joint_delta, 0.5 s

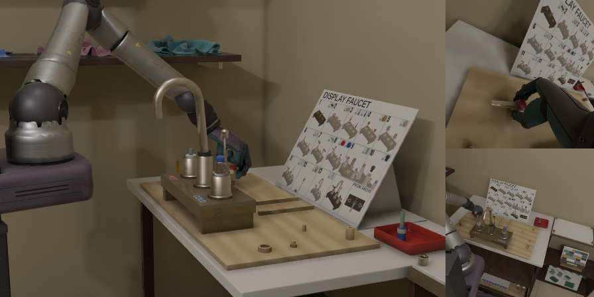R joints -48 54 -44 96 14 17 52, 615 90 49, 4 5 -100, 80 -60 0, 16, tips 16 30 124, 25 60 125, 7 62 125, -10 43 56, -22 42 51. Torso joints 711. Base. Camera -380 -1370 479, 54 82 -20, 84 -55 0

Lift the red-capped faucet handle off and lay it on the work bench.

R505516509500505485504485t502527490i497487495m499485493r500499500l501499500 B500500500
